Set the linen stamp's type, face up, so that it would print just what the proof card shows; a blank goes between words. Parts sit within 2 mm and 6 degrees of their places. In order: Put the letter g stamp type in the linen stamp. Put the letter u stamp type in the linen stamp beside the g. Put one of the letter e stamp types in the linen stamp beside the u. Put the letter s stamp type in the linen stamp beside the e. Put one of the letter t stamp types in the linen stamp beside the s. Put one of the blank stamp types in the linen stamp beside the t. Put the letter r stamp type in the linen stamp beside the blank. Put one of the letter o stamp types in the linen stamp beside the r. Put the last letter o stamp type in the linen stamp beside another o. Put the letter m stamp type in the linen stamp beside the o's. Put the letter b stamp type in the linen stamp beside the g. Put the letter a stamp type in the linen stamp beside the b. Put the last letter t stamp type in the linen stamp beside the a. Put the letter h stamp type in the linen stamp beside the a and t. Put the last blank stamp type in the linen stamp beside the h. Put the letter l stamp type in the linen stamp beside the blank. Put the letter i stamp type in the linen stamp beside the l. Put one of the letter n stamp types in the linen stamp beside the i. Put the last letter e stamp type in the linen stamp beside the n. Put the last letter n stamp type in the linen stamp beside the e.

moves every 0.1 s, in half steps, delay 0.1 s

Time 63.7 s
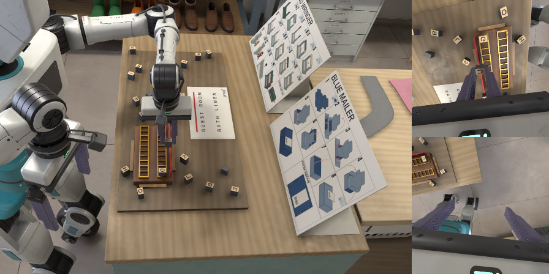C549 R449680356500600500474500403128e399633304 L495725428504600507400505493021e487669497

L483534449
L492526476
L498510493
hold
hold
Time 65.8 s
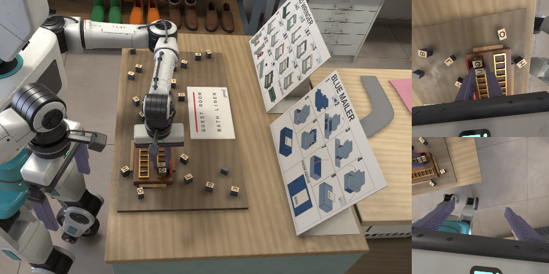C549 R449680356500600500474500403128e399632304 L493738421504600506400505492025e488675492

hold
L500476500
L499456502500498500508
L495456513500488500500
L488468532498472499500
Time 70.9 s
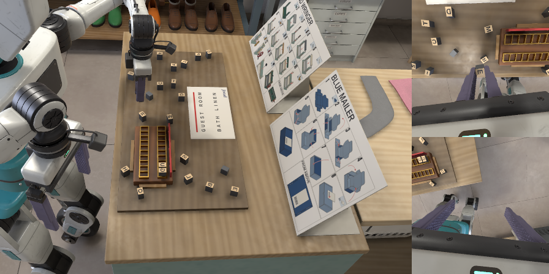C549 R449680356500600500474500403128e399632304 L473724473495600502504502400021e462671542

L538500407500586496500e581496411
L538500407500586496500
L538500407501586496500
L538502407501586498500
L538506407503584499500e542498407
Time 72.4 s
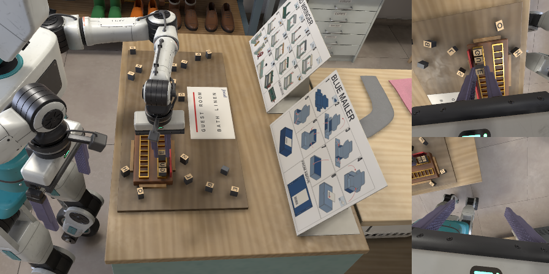C549 R449680356500600500474500403128e399632304 L493731426504600507400505492021e488670496

L500530500
L500526500
L500522500
L500516500
L500510500
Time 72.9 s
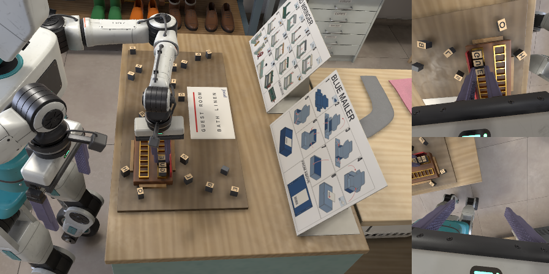C549 R449680356500600500474500403128e399632304 L493738426505600507401505491021e488674497

hold
hold
L498500499500500500510
L498500499500500500504
hold
hold
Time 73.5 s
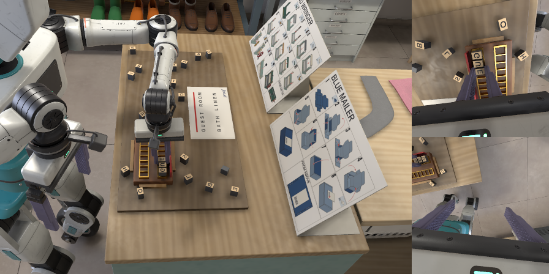C549 R449680356500600500474500403128e399632304 L492739426504600507400505492031e488674497

hold
hold
hold
hold
hold
L502476501
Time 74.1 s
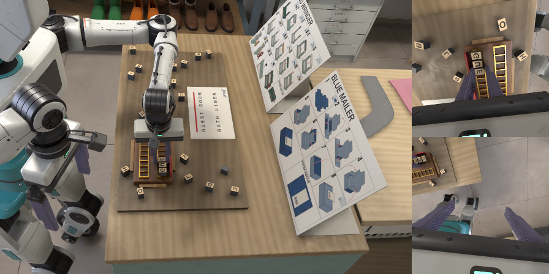C549 R449680356500600500474500403128e399632304 L492739426505600507401505491025e488674497

L502456501500502500507
L509456504499510502500
L520472510499522502500
L538488517498542506500
L552500522497560507500
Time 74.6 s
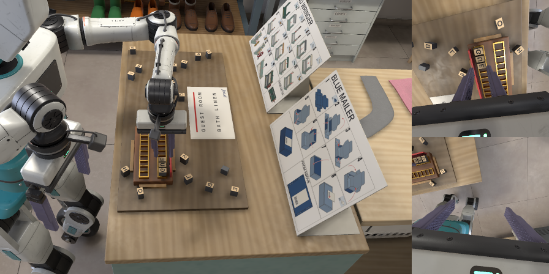C549 R449680356500600500474500403128e399632304 L496730427504600505400504504032e487671499

L559514525495568507500
L557524524494566504500e494514528
L542536518495550502500e497512520
L525542512497534501500
L513528505
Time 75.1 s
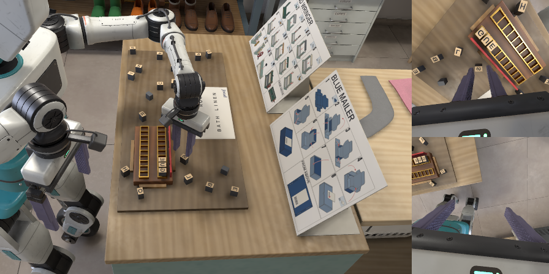C549 R449680356500600500474500403128e399632304 L509736433499600500416500555032e486675505

L504508501498504499500
L500500500
hold
L500504500
L500522500
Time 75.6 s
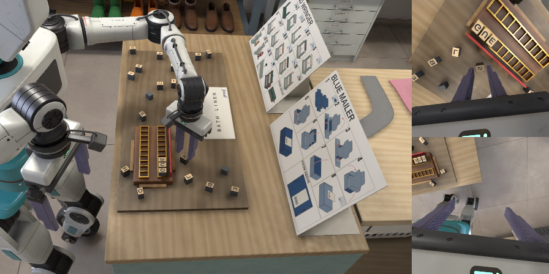C549 R449680356500600500474500403128e399632304 L510739434500600499419500558032e486675505

L500538500502502501486
L500530500
L501512498
hold
hold
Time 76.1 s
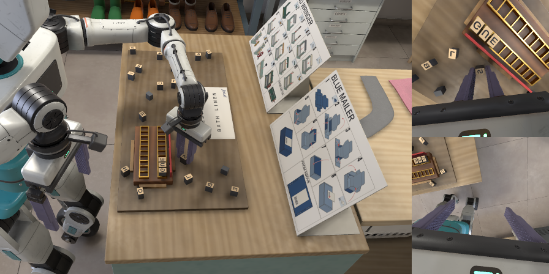C549 R449680356500600500474500403128e399632304 L510745434499600500419499559021e486678504

hold
L500474500498500499496
L500448500
L500434500
L497434501502498501500
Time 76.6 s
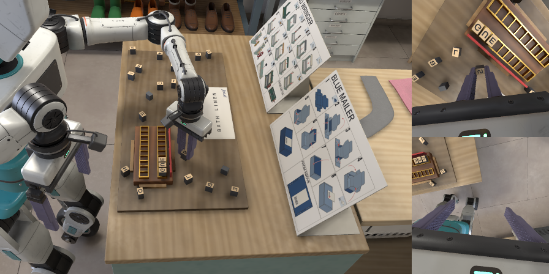C549 R449680356500600500474500403128e399632304 L510735434500600499419501559021e486674505

L490446498502488501500
L480460497501476498500
L462476494499458497500e497484507
L448488491499440497500e497486507
L442500490500432496500e499492504
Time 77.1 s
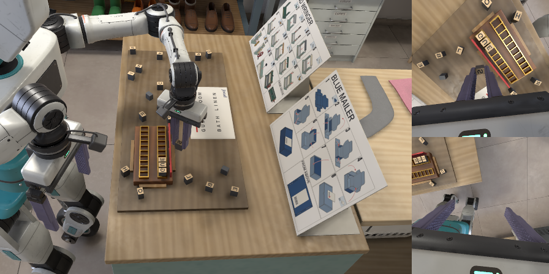C549 R449680356500600500474500403128e399632304 L502726432502600499405502531021e485669505

L442510490497434497500e499500502
L455522494496450499500e499504502
L472526496498468499500e501508498
L488518498500484500500e501510496
L496506499
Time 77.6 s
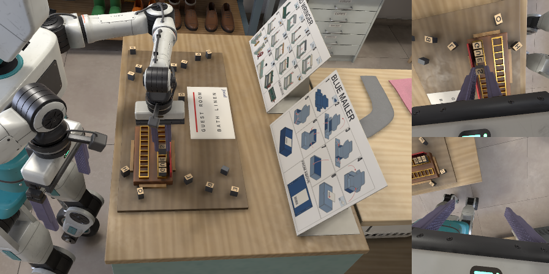C549 R449680356500600500474500403128e399632304 L492730431505600500400505492021e485670505

L500500500
hold
L500502500
L500514500
L500528500
L500530500
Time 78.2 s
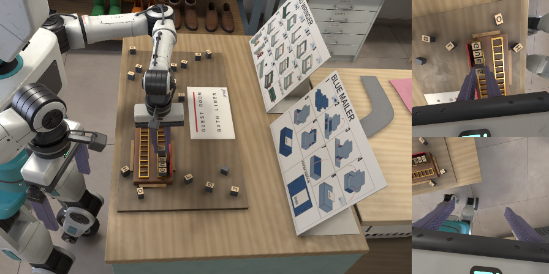C549 R449680356500600500474500403128e399632304 L492733430505600500400505492021e485672505

L500526500
L500522500
L500518500
L500510500
hold
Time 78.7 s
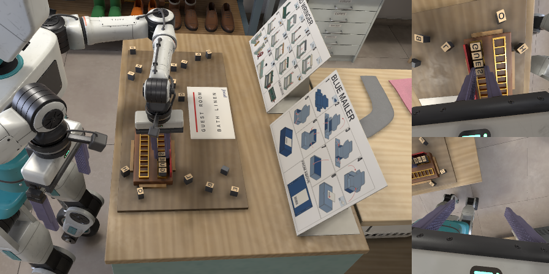C549 R449680356500600500474500403128e399632304 L492738431505600500400505492021e485675506

hold
L500500500500500500510
L500500500500500500504
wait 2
L500500500
hold
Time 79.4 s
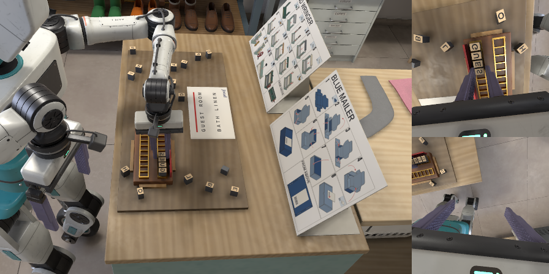C549 R449680356500600500474500403128e399632304 L492738431505600500400505492025e485675506

hold
L502478501
L501456503500500500507
L502456516
L506468534500502500500
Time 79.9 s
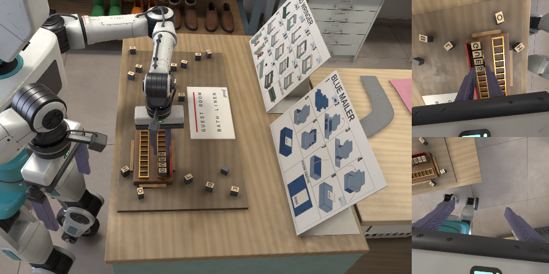C549 R449680356500600500474500403128e399632304 L492732432505600500400505492025e485672507

L509482566500506500500
L512492590500510500500e463496584
L511498605501510503500e451496593
L513502610501510503500
L514504613501510503500
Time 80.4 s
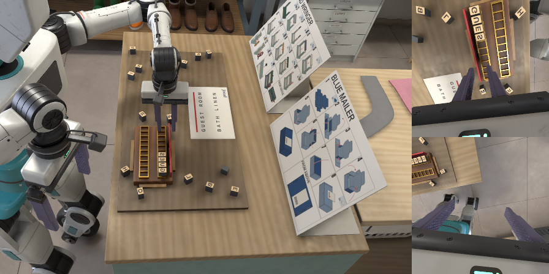C549 R449680356500600500474500403128e399633304 L495729456504600499400504500032e474671529

L513506612501510503500
L513506612502510501500
L515506611502512501500e429500563
L515504611502512501500
L514504613502510501500
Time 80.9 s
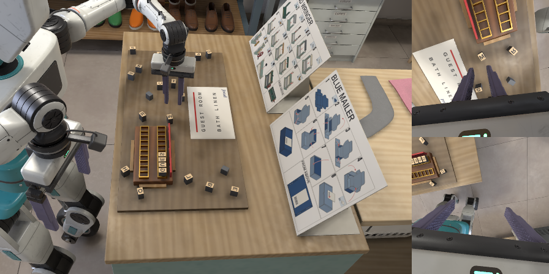C549 R449680356500600500474500403128e399632304 L499731487503600499401503510032e454673548

L514504613502510501500
L515502611502510501500
L515500611502510501500
L513502612502512501500
L513504612502512501500
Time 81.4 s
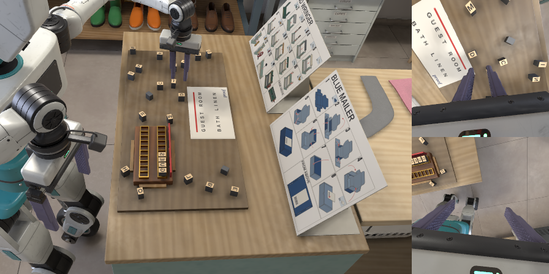C549 R449680356500600500474500403128e399632304 L502731518501600499402501520032e437673556

L515506611502510501500
L515512606502510501500
L513520599502510501500
L510528575502508501500
L505532547
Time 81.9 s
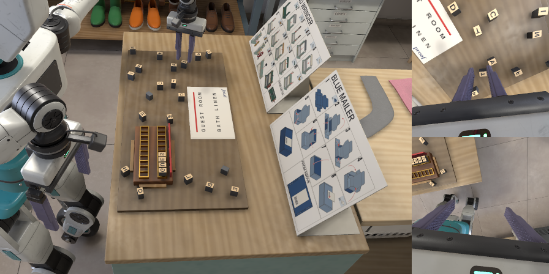C549 R449680356500600500474500403128e399632304 L506736545500600498404500529032e432673558

L504522523
hold
hold
hold
hold
